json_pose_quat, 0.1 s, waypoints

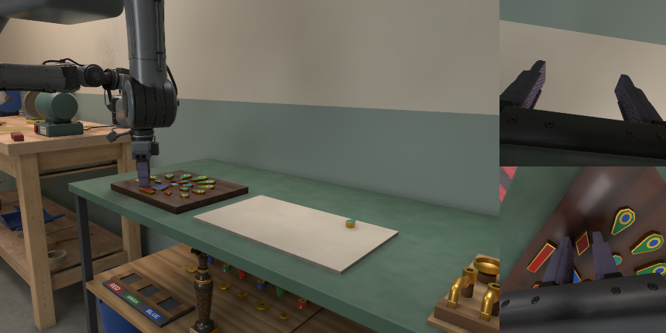R 216 15 38, 0 -1 -100, 69 72 -1, 28. L 413 246 305, 98 -3 -17, 4 100 4, 94. Base. Camera -459 -899 323, 77 60 -21, 61 -79 1
{"right": {"position": [0.216, 0.015, 0.038], "rotation": [0.000, -0.374, -0.927, 0.005], "gripper": 0.028}, "left": {"position": [0.413, 0.246, 0.305], "rotation": [0.643, 0.027, 0.765, 0.004], "gripper": 0.094}, "base": [0.000, 0.000, 0.000]}

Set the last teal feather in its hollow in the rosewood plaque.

{"right": {"position": [0.218, 0.015, 0.045], "rotation": [0.000, -0.374, -0.927, 0.006]}, "left": {"position": [0.414, 0.246, 0.306]}}
